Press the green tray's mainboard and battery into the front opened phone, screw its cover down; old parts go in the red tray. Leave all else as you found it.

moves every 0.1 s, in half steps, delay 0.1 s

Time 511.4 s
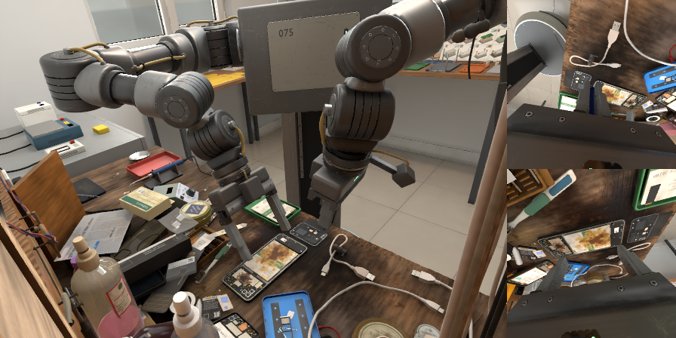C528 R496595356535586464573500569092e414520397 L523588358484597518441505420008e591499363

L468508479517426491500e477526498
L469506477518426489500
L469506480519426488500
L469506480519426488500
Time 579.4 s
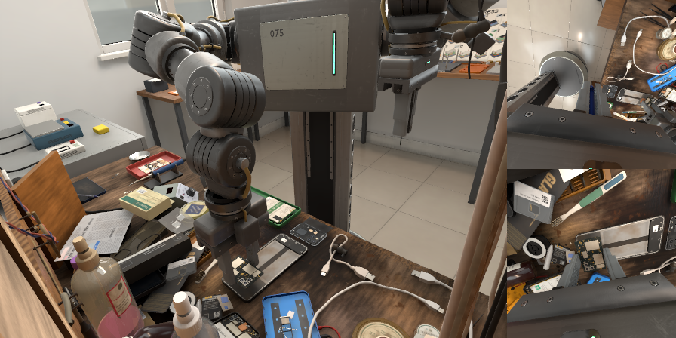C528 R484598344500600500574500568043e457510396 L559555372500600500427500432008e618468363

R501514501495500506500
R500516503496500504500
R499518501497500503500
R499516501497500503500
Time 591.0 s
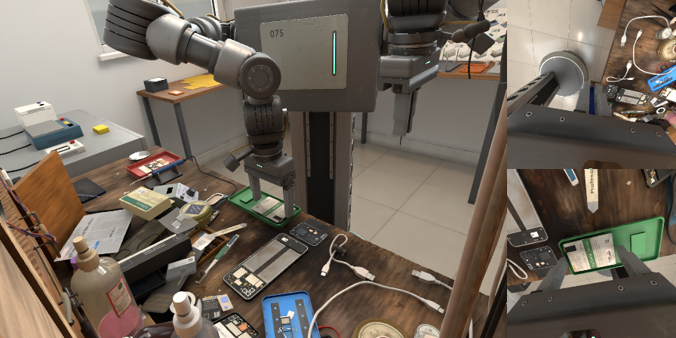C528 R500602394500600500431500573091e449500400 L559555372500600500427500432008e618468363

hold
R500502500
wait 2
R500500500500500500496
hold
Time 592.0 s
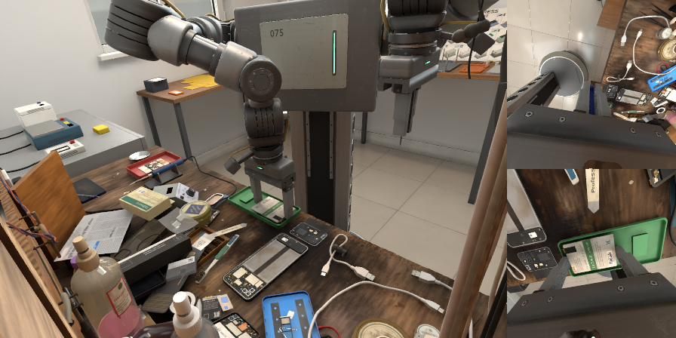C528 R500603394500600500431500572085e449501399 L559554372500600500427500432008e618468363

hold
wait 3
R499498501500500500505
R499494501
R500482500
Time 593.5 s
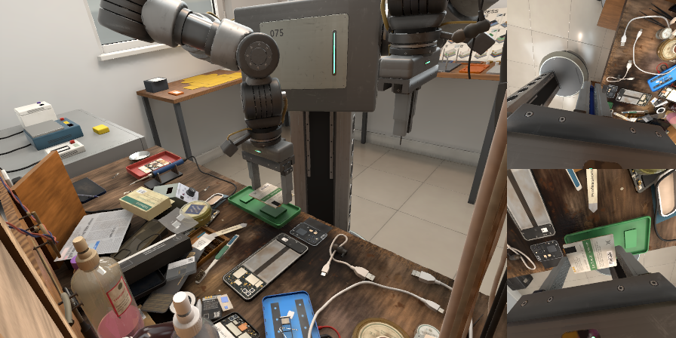C528 R500593394500600500431500572084e448493402 L559555372500600500427500432008e618468363

hold
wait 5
R501500493500510500500
R499500483500520500500
R499502472500534500500
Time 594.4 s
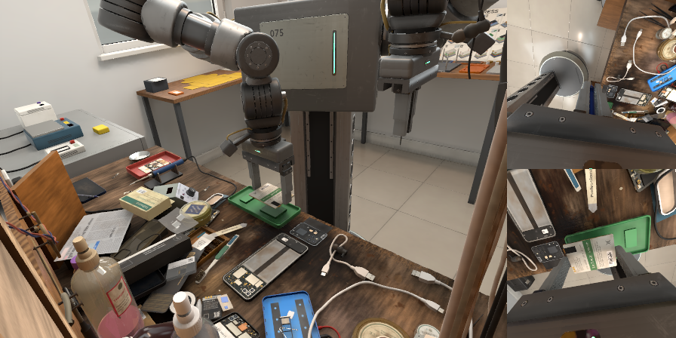C528 R500593393500600500434500575084e448493402 L559554372500600500427500432008e618468363

R497504462500546500500
R497506451500560500500
R495506444500568500500e508516494
R495506441500572500500e508514494
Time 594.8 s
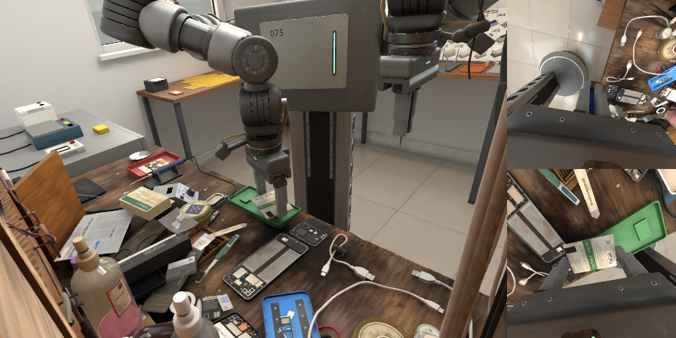C528 R500594384500600500465500594084e448496401 L559554372500600500427500432008e618468363

R496506439499574501500
R496508439499574501500
R496508439497574500500
R493506439499572499500
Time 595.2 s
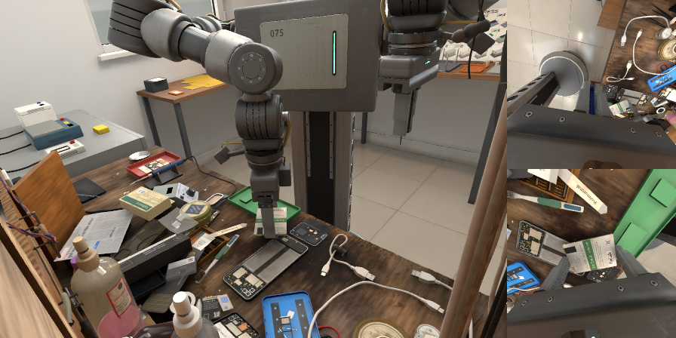C528 R499596372500600500517500598084e450500399 L559554372500600500427500432008e618468363

R495506441500570500500
R496506448500564500500
R498504455499556501500
R497502468497540500500
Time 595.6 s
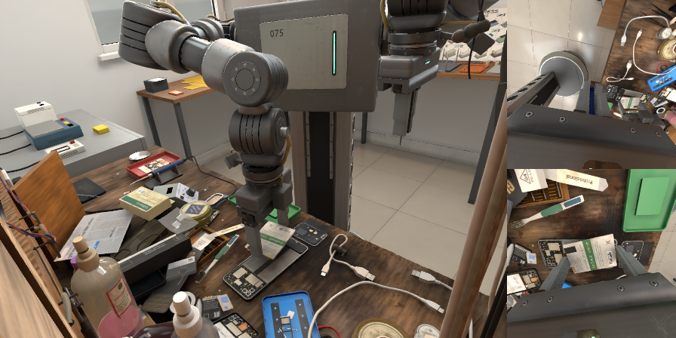C528 R498597360500600500562500579084e454506397 L559555372500600500427500432008e618468363

R498502479499526499500
R498502490500514500500
hold
hold
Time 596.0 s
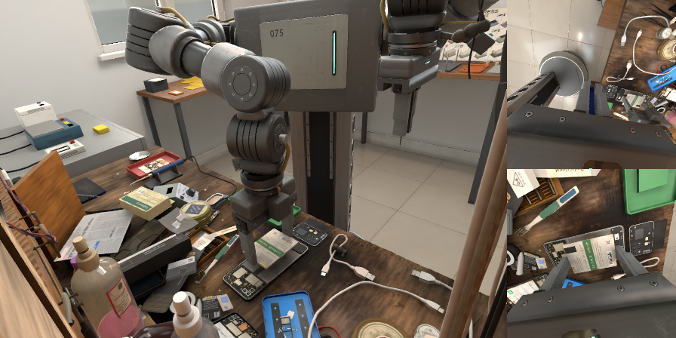C528 R497598356500600500574500567084e456508396 L559555372500600500427500432008e618468363

hold
hold
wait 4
R500504500e503496500
R500508500
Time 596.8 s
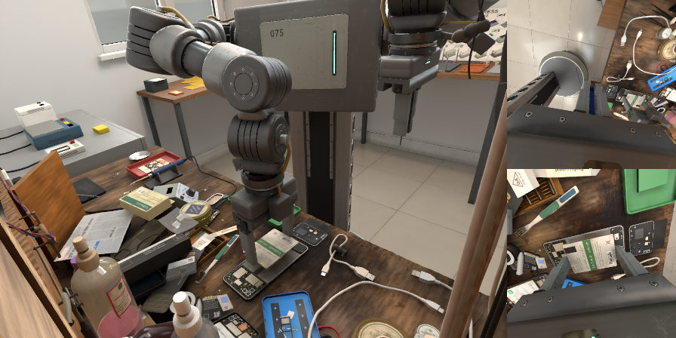C528 R497598356500600500574500567084e456508396 L559555372500600500427500432008e618468363

R500514500
R500518500501498499500
R500518500
R500514500
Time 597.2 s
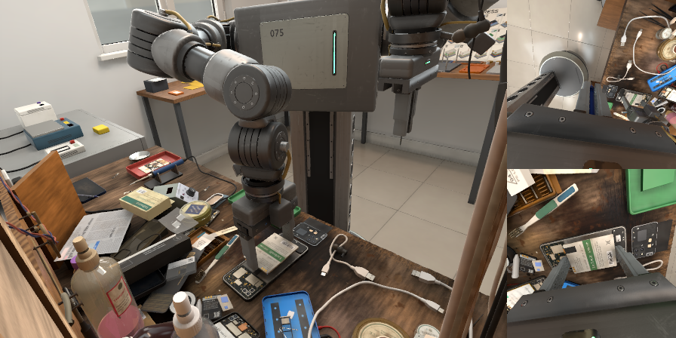C528 R497601356500600500574499568084e457509396 L559555372500600500427500432008e618468363

R500510500
R499506501
hold
hold
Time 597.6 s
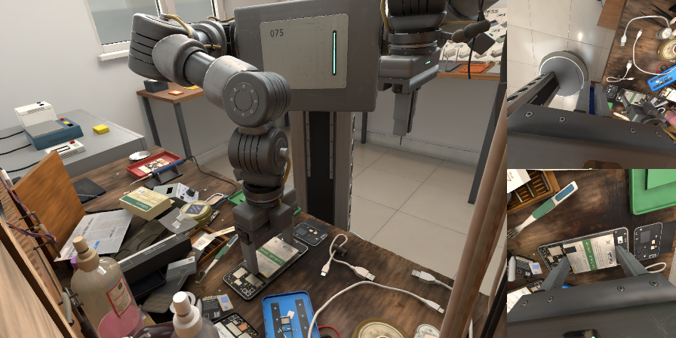C528 R497603356501600500573499568084e457511396 L559555372500600500427500432008e618468363

hold
R500500500
R500502500
R501504501
R501504501
R500504500
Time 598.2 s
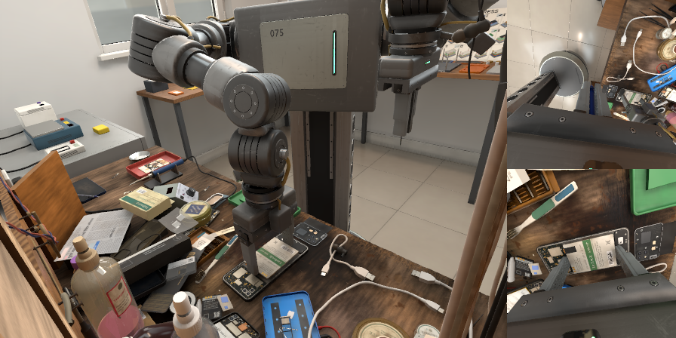C528 R497603356501600500573499568084e457511396 L559555372500600500427500432008e618468363

hold
R500502500
hold
hold
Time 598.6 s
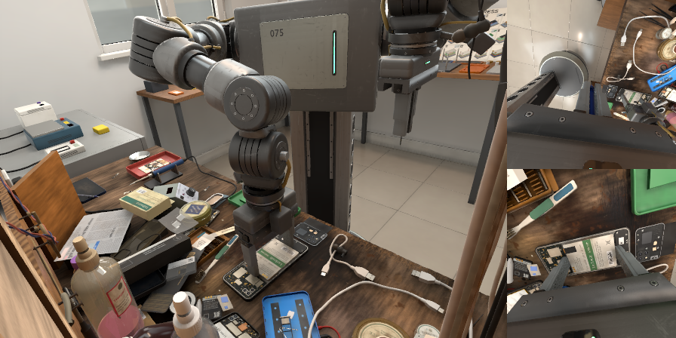C528 R497604356501600500573499568084e457512396 L559555372500600500427500432008e618468363

hold
R499500501500500500510
R499500501500500500506
hold
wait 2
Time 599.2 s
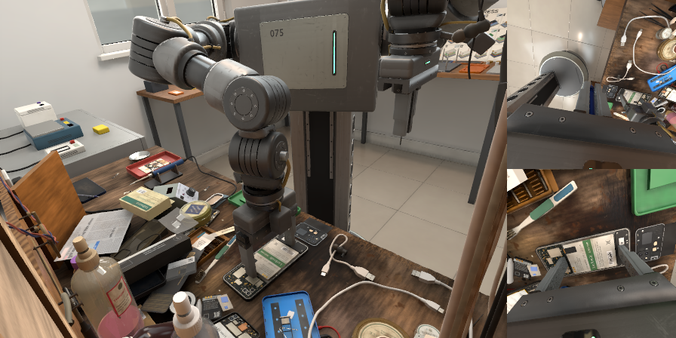C528 R497604356501600500573499568090e457512396 L559555372500600500427500432008e618468363

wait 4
R500496500
R500492500
R500488500
R500484500
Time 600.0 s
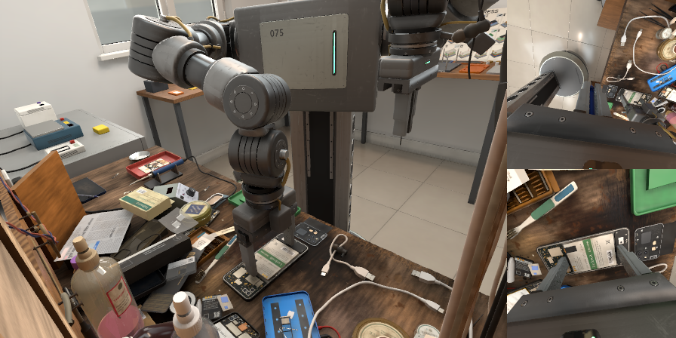C528 R497603356501600500573499568090e457512396 L559555372500600500427500432008e618468363

R500484500
R500486500499500501500
R500490500
hold
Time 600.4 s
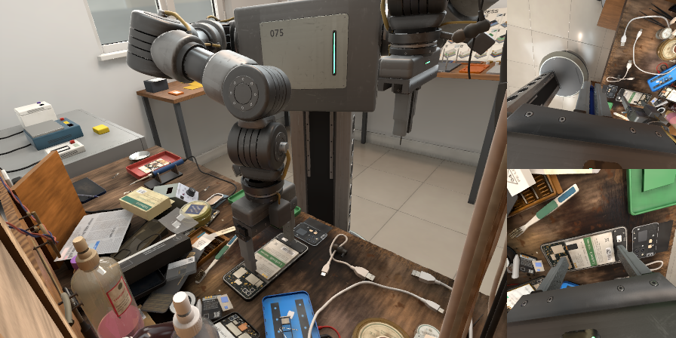C528 R497600356500600500573500568090e457510396 L559555372500600500427500432008e618468363

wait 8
R500500500500500500460
R500500500500500500460
R501500501500500500460
R501500501500500500460
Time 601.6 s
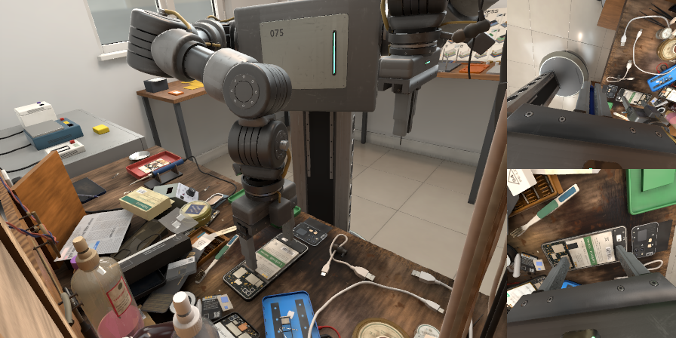C528 R497600356500600500573500568079e457509396 L559555372500600500427500432008e618468363

R500500500500500500460
R499500501500500500460
R499500501500500500460
R500500500500500500468
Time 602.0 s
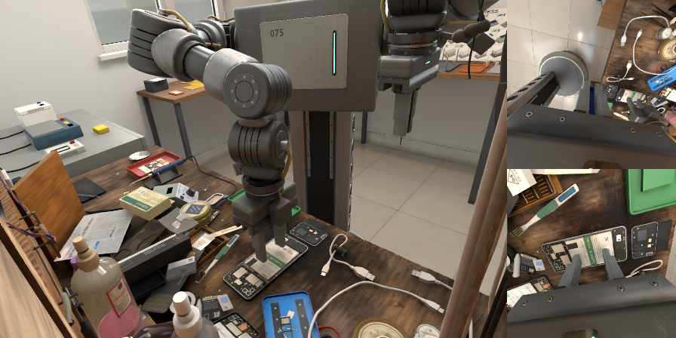C528 R497600356500600500573500568032e457509396 L559555372500600500427500432008e618468363

hold
hold
hold
hold
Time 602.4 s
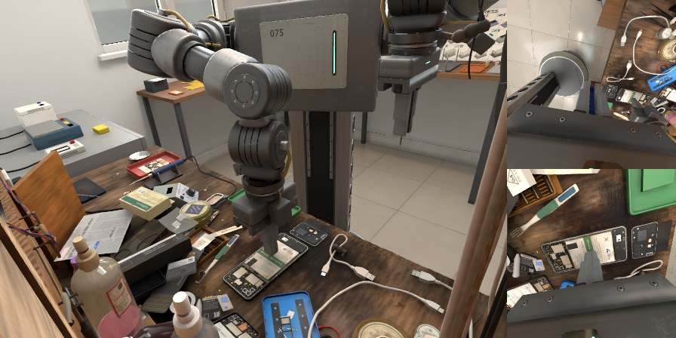C528 R497600356500600500573500568000e457509396 L559555372500600500427500432008e618468363

R499502501
hold
R500502500
hold
R501502501
R501504501
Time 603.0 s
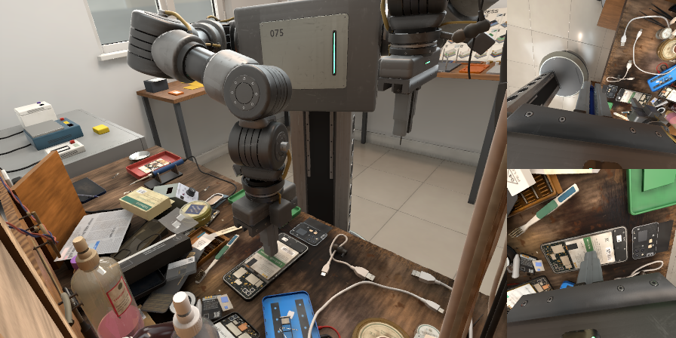C528 R497601356500600500573500568000e457510396 L559555372500600500427500432008e618468363

R500506500
R500508500
R499510501
R500512503
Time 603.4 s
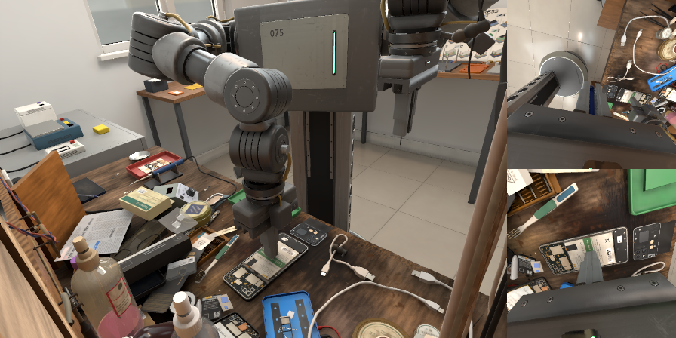C528 R497602356500600500573500568000e457510396 L559555372500600500427500432008e618468363

R500512500
R500508500
R500504500
hold
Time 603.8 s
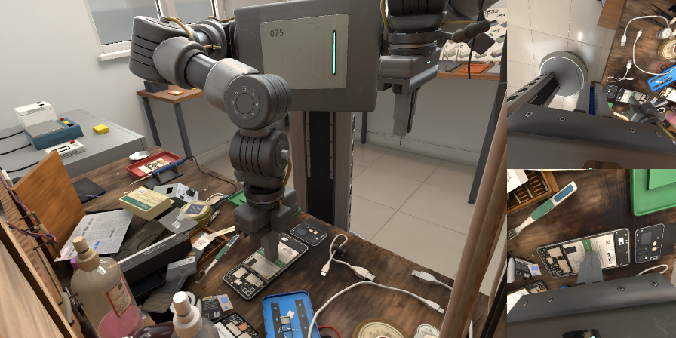C528 R497604356500600500573500568000e457512396 L559554372500600500427500432008e618468363

hold
R500504500
R500508500
R500510500
R500514500
R500516500
R500516500
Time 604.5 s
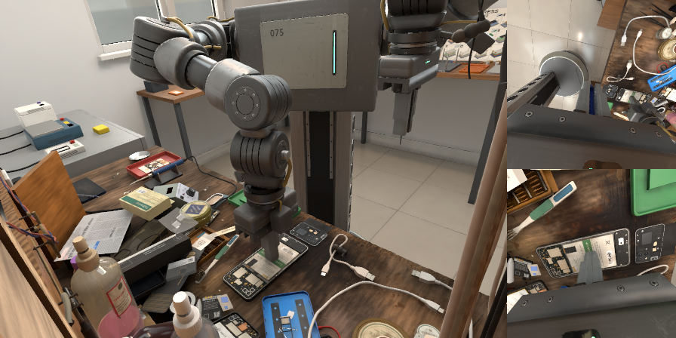C528 R497604356500600500574500568000e457512396 L559554373500600500427500432008e618468363

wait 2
R500514500
R500510500
R500504500
R500498500
R500490500
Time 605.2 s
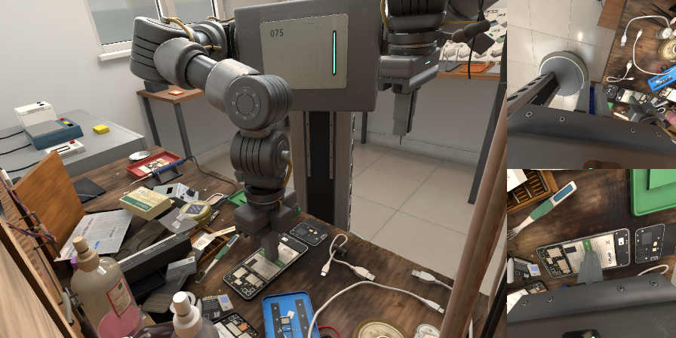C528 R497604356500600500574500568000e457512396 L559555373500600500427500432008e618468363

R501482501
R504476504500494500500
R507476507500486500540
R512478511500470500540e503474503
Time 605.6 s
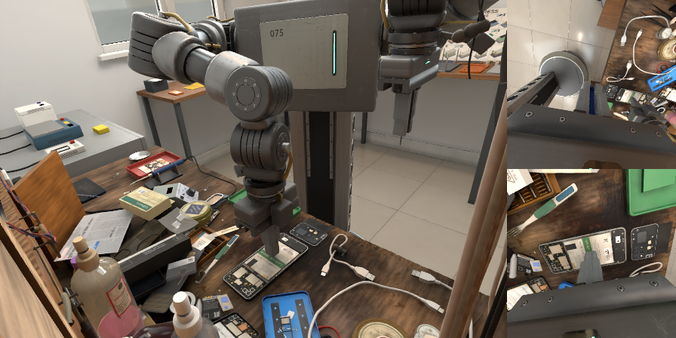C528 R498600357500600500572500570000e457510396 L559554372500600500427500432008e618468363

R518482516500456500540e509470502
R525488520500442500540e511472502
R529494524500432500540e516478501
R532498527500426500540e516482501
